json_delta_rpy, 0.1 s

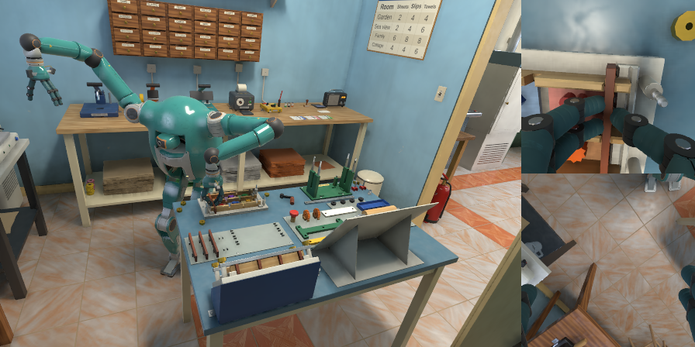R 373 -481 407, 0 0 -100, 0 100 0, 126, tips 0 -75 146, 12 74 147, -12 74 147. L 359 322 50, -4 2 -100, 59 -81 -4, 3, tips 0 10 145, 12 -10 147, -12 -11 146. Base. Camera 1453 743 805, -88 -17 -45, -24 97 9

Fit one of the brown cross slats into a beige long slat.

{"left": {"grip": 0.05, "thumb": {"thumb_x": 0.0, "thumb_y": 1.6, "thumb_z": 0.2}, "index": {"index_x": 0.0, "index_y": -1.4, "index_z": 0.1}, "middle": {"middle_x": 0.0, "middle_y": -1.5, "middle_z": 0.1}}}
